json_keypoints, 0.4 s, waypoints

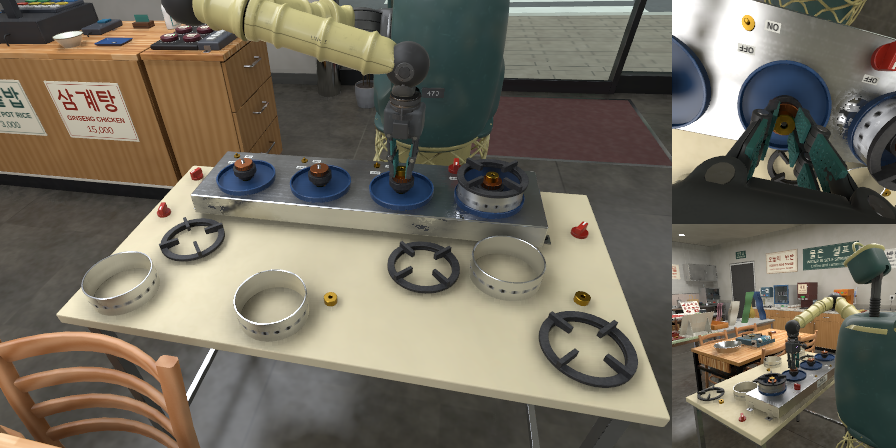R 504 -49 144, -1 -1 -100, 7 100 -1, 23. Base. Camera 1365 29 665, -75 -22 -62, -23 97 -6
{"arm": {"points": [505.1, -48.1, 264.0, 502.3, -70.4, 144.2, 505.3, -27.4, 143.9]}, "base": [0.0, 0.0, 0.000]}

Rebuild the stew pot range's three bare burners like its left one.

{"arm": {"points": [503.5, -46.1, 264.8, 494.7, -52.9, 144.9, 510.5, -40.2, 144.7]}, "base": [-0.1, 0.0, 0.000]}
